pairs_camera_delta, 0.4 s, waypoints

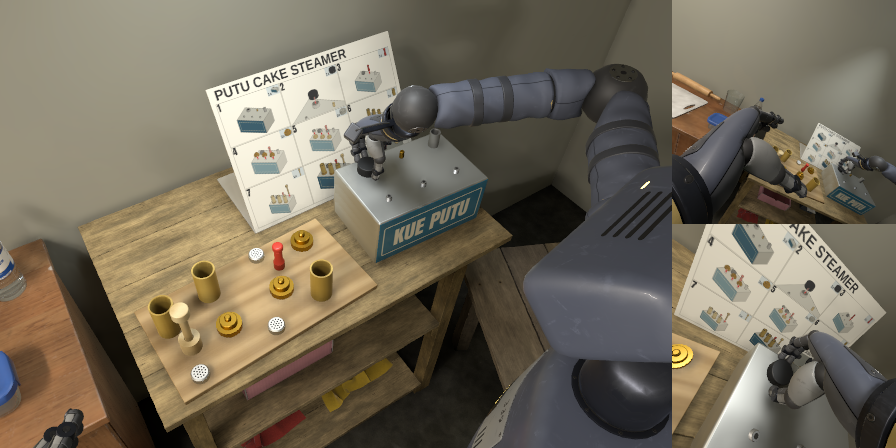R 63 -117 1065, -1 67 74, -45 -67 59, 44, tips 16 17 124, 24 76 126, 6 76 125, -10 40 64, -22 40 57. L -168 193 439, 36 -44 82, 89 44 -16, 96, tips 15 12 123, 21 -106 124, 4 -106 125, -13 -107 122, -28 -104 102. Camera 859, 2 -66 -75

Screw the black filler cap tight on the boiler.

R: position x=+0 y=+0 z=+0 rotation rx=+0.6 ry=-27.8 rz=-30.8 grip=+1 thumb thumb_x=-1 thumb_y=+0 thumb_z=+0 index index_x=+0 index_y=+0 index_z=+0 middle middle_x=+0 middle_y=+0 middle_z=+0 ring ring_x=+0 ring_y=+0 ring_z=+2 little little_x=+1 little_y=+0 little_z=+2 | L: position x=+0 y=+0 z=+0 rotation rx=+0.0 ry=-0.1 rz=-0.1
